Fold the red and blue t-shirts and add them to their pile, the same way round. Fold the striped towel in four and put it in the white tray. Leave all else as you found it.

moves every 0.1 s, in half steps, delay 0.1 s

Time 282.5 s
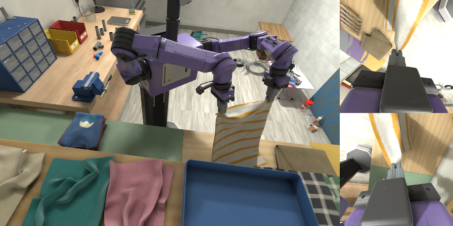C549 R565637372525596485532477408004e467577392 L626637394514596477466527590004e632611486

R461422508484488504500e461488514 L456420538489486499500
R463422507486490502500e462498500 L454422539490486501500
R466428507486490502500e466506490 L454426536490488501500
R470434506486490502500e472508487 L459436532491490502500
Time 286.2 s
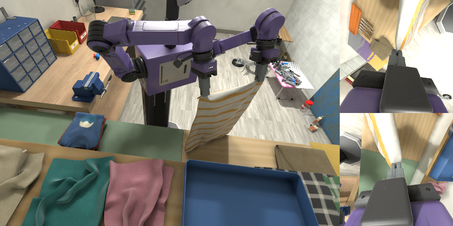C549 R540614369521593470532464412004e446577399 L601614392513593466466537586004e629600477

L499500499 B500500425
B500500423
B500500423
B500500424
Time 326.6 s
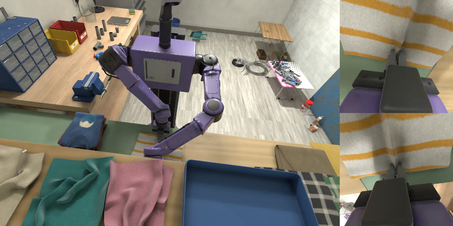C549 R502725389499599490401500512010e450606405 L495725341501600510599500489010e561650382

R497508500 L501512499
hold
L501510499
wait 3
R497504500 L501506499
R497496500 L503500500500502500500
R497486500 L503488500
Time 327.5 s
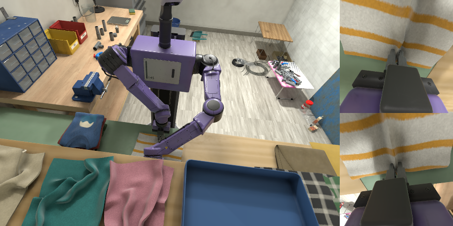C549 R502725389499599490401500512010e450605405 L495725341501600510599500489010e561650382

R500474500 L503476500501502499500
R500464500500502500500 L503466500501502499500
R499458501 L503458500
R499454501 L501454501
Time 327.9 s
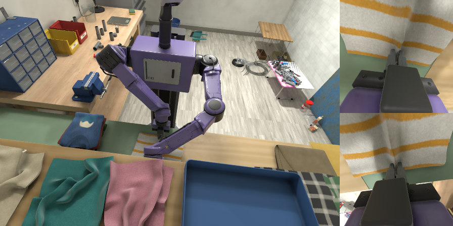C549 R502721389499599490401500512010e449603406 L495721340501599510599500487010e562648382

R500452503500498500500e474476513 L501450501
R499450501e471478513 L503450503500498500500
R499450501e471478513 L501450501
R499458501 L501458501
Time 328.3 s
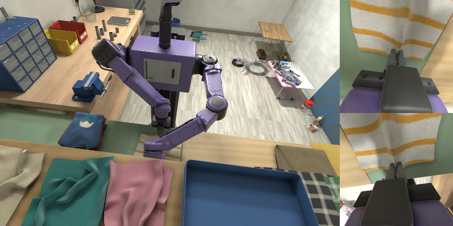C549 R502713389499599490401500512010e445598409 L496713341501599510599500487010e564643381

R500468503500498500500 L501466501
R500480503 L501480501
hold
R500498500
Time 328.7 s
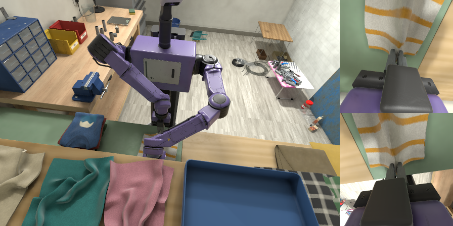C549 R501707389499599490401500511010e442595411 L496707341501599510599500488010e565640381

hold
hold
hold
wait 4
R501488510 L501486507500498500500e508500500
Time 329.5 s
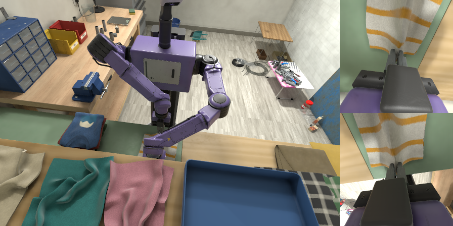C549 R501706389499599490401500511010e442595411 L496706341501599510599500488010e565640381

R502472520500498500500 L504470516
R503452530503496500500 L506452527500496500500
R503440536503496500500 L507440534499494499500
R500436535503494500500e469474525 L508436536497492500500
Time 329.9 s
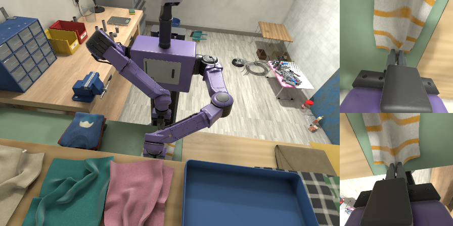C549 R502700393499600491400500510010e440591414 L497700345501600510600500490010e568636381

R497438532503490500500 L510436534497490500500
R490442528503482500500 L517440531500482500500
R483444526503472500500 L523442528500472500500
R475448523503466500500 L530446527500466500500e543464512
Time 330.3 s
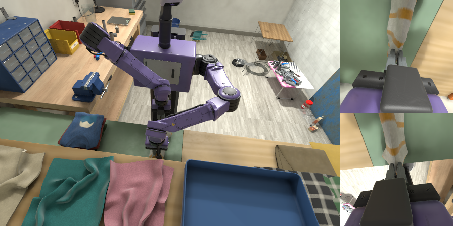C549 R500689398500600492400500501010e432587418 L499689350500600508600500500010e574629383

R471450521503464500500 L536450524499464499500
R468456516503464500500e438506516 L536454521499464499500
R470462509501464501500e443512512 L535460517499464499500
R472466502501464501500e447516507 L532464514501464499500
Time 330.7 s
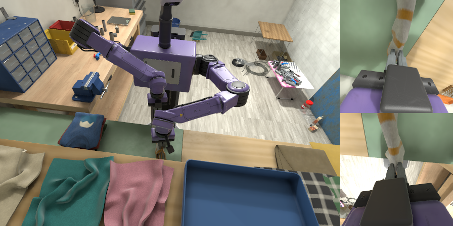C549 R495681401502600493402501479010e421587421 L505681354498600507598500520010e582623385

R472470496501466501500e453516508 L531468513501464499500
R471472492501464501500e454516506 L531470513501464499500
R471474489501464501495e457518507 L529474511499464499500
R472474485501464501500e459520505 L528474510499464499500
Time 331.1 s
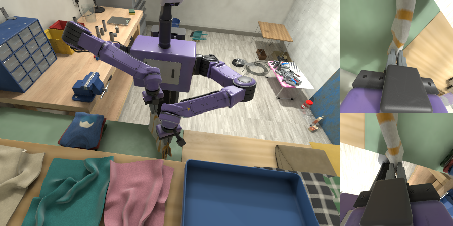C549 R490676400503600494409500459009e413590423 L510676356497600506591500541010e588618388

R473476482501464501500e463522504 L528476510499464499500
R473476479501464501500e464522503 L526476511500464500500
R474478478501464501500 L525478510500464500500
R476480476500464500500 L522478512500464500500
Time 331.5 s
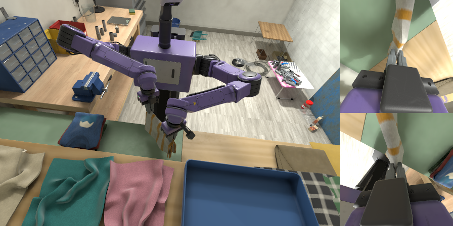C549 R486672397503600496418500443009e408593423 L514672358496600505582500557010e591616391

R478480476500464500500 L519480512500464497500
R480480475500464500500 L516480515500464497500
R481480476500464500500 L515480516501464499495
R483482475500464500500 L515480516500464500500
